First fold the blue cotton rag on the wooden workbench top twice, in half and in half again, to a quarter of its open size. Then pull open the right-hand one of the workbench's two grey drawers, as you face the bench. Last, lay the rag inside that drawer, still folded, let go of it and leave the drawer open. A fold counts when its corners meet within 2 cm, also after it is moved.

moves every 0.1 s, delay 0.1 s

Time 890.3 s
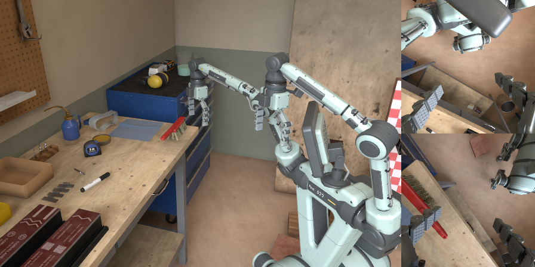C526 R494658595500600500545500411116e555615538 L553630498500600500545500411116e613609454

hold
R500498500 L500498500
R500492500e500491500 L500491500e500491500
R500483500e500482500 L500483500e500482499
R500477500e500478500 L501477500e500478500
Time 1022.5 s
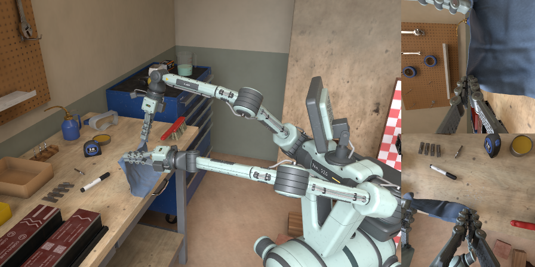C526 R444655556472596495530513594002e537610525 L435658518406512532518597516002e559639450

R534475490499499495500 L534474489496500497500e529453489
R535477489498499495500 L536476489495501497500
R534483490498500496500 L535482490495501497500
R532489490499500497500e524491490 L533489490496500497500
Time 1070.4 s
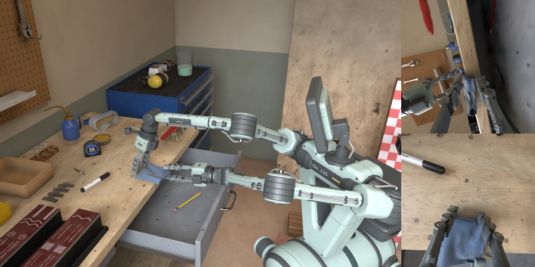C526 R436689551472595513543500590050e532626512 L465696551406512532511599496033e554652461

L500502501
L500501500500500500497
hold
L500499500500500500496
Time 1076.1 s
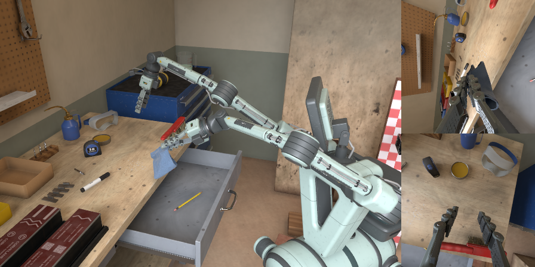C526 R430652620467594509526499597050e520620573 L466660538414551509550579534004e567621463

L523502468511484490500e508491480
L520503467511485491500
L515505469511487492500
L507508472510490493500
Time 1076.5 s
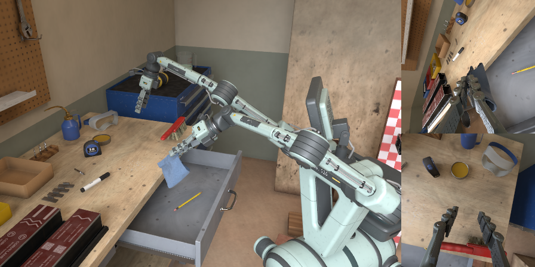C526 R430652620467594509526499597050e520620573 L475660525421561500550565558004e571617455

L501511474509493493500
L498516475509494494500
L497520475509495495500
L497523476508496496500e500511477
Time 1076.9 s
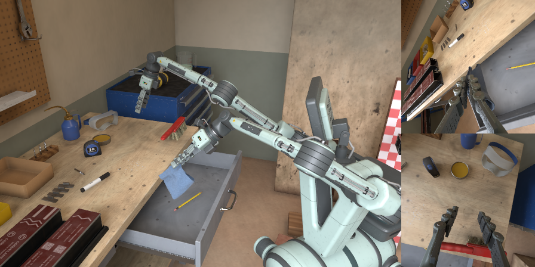C526 R430652620467594509526500597050e520620573 L477665513427569500547550572004e571620444

L497523478508496496500e500511479
L497522482507497496500e499513481
L497522484506498497500e498513483
L496520487505499498500
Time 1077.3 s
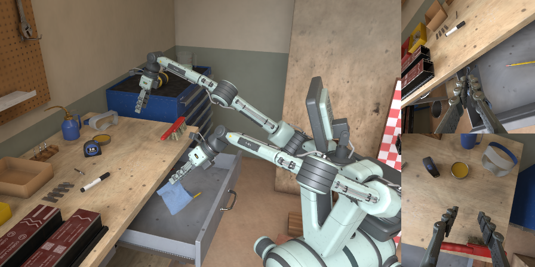C526 R430652620467594509526500597050e520620573 L475675504432573505546538580004e571625435

L495518490504500498500
L494518492504500498500
L493519493504500498500
L493517494504500498500
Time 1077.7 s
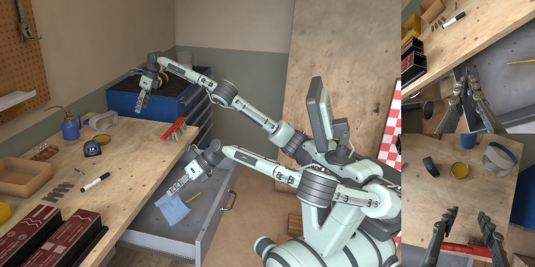C526 R430652620467594509526500597050e520620573 L473684499434574509546531583004e569631429

L493515495503500498500
L495511497502500499500
L497507498
hold
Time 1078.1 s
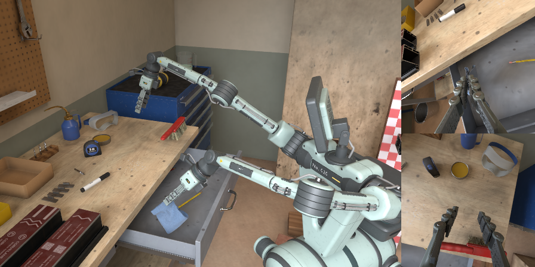C526 R430652620467594509526499597050e520620573 L470690497436576513547525584004e568637427

hold
L500500500
hold
hold
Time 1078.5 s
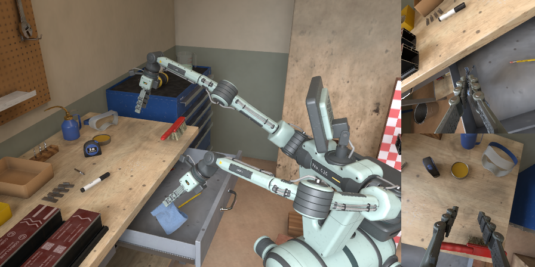C526 R430652620467594509526499597050e520620573 L470691496436575513547525584004e568637427

hold
L498501499500499500500
L496502497501498500500
L494504495501497500500
L492505493500496500500
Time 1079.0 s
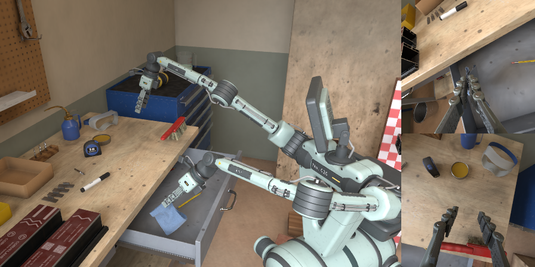C526 R430652620467594509526499597050e520620573 L469692495436575512545525586004e567637427

L491505493500495500500e498499506
L491506493500495500500
L492506495500495500500
L494507498500496500500
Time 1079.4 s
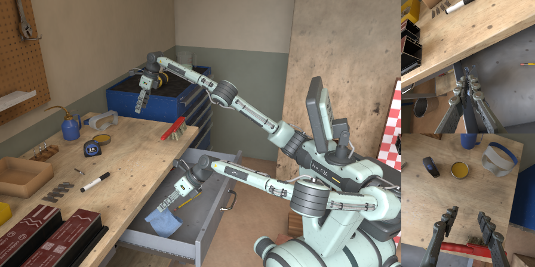C526 R430652620467594509526499597050e520620573 L465694492435576508539525589004e566638429

L496507501499497500500
L499508505500497500500
L501509509500497500500
L501509511500498500500
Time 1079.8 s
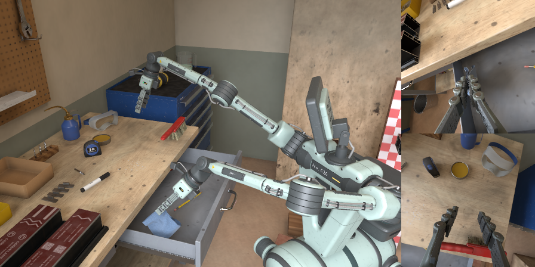C526 R430652620467594509526499597050e520620573 L463698494435576504535525591004e564639432

L502510513500498500500
L502511514500498500500
L502512515500498501500
L503513516500498500500
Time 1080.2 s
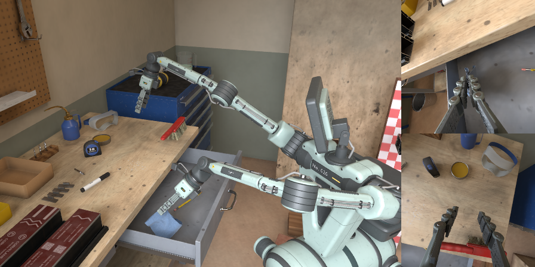C526 R430652620467594509526499597050e520620573 L464702499435576502532525591004e562641437

L504514517500498500500
L503514517500498500500
L503514517
L503514516500499500500e496503514
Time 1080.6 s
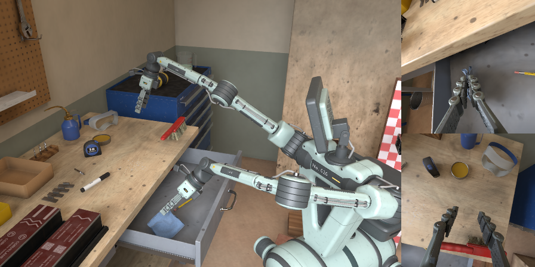C526 R430652620467594509526499597050e520620573 L465708507435576500529525592004e559643443

L504514516
L503513515
L503513513
L503513513
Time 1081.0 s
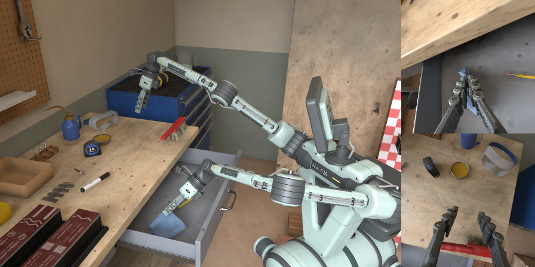C526 R430652620467594509526499597050e520620573 L467715514435576499529525592004e557645449

L502512512499500501500
L502512511
L503513511499500500500
L503513511499500500500
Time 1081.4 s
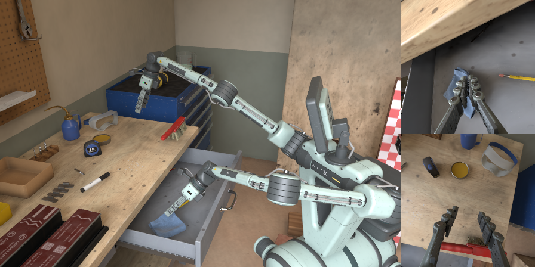C526 R430652620467594509526499597050e520620573 L468720519434575498528527592004e556648453

L502510510499500500500
L501507507499500500500e498508506
L501504503e498507502
L500501501
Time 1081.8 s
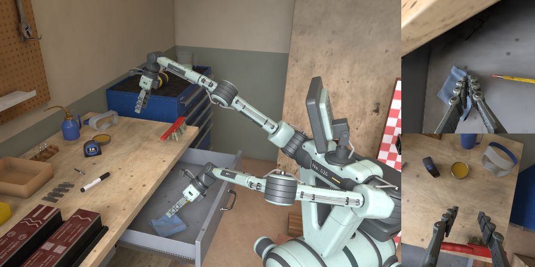C526 R430652620467594509526499597050e520620573 L469724523434575497528528592004e555651457

hold
hold
L500500500500500500522
hold
L501500501499500500500
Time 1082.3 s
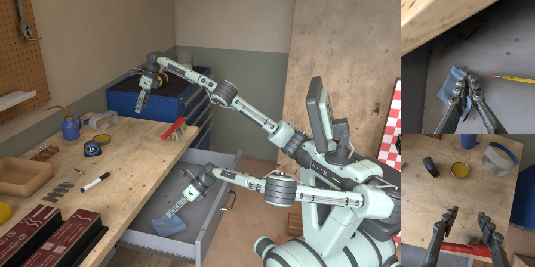C526 R430652620467594509526499597050e520620573 L469724523434575497528528592004e555652457

L501500502
L500500502499500500500
L500499502499500501500
L501499503
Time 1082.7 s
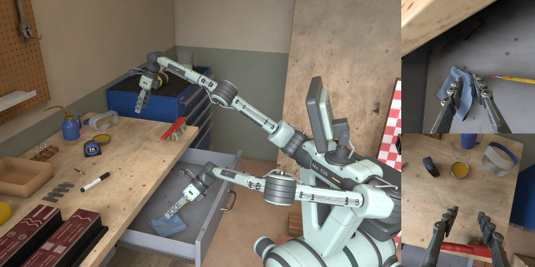C526 R430652620467594509526499597050e520620573 L469724523434575496528530591026e555652458

L501500504499500500500e499506501
L501500505499500500500e498509502
L501500505499500500500e499508501
L501499506
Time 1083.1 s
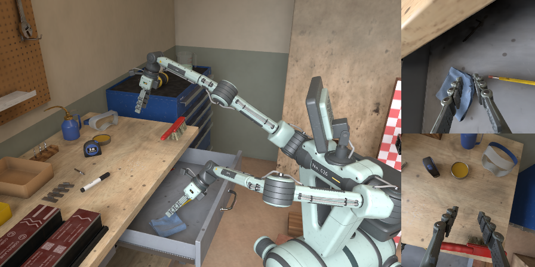C526 R430652620467594509526499597050e520620573 L469724525434575495528531591026e554654459

L501499506
hold
hold
hold
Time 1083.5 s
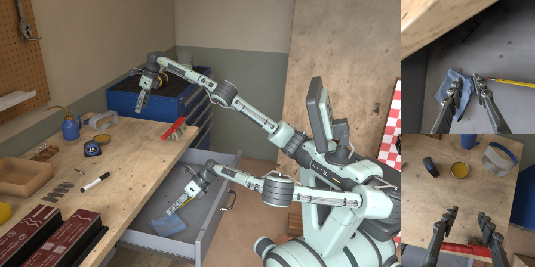C526 R430652620467594509526499597050e520620573 L470724527434575495528531591026e554655461

L500498502
L500497504
L501496507
L502494508
L502491507
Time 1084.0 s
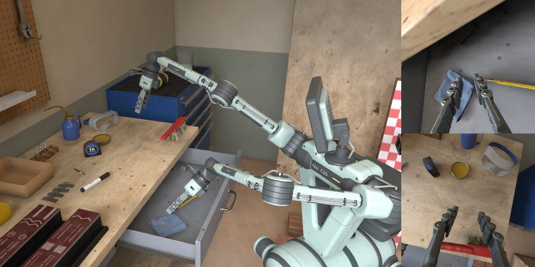C526 R430652620467594509526499597050e520620573 L470723529434575495528531591026e554655462

L502489507500501500500
L502488508500502500500
L502488508500502500500
L501489506500502500500
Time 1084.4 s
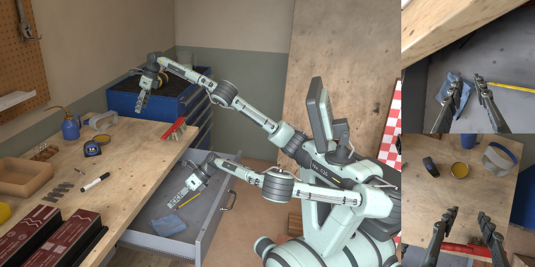C526 R430652620467594509526499597050e520620573 L471718532434575496529531590026e554653464

L501492504
hold
hold
hold
